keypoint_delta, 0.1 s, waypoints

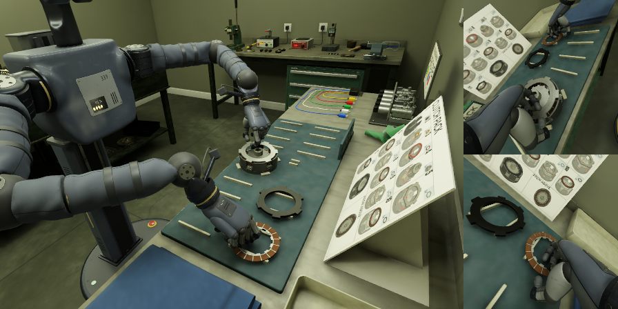R -18 499 438, -2 99 11, 91 6 -40, 20, tips 17 23 107, 17 71 107, 6 44 74, -10 40 66, -22 39 60. L 39 452 807, -16 99 2, -44 -9 89, 8, tips 17 -30 107, 18 -61 110, 6 -45 63, -10 -43 56, -22 -42 51. Base. Camera 513, -3 52 86, 100 6 0

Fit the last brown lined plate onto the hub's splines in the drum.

R500500500515501493485499506t501512500i502488501m500500499r500500500l500500500 L500499500502501496498500504t500500500i501501499m500500501r500500500l501501501 B500500500
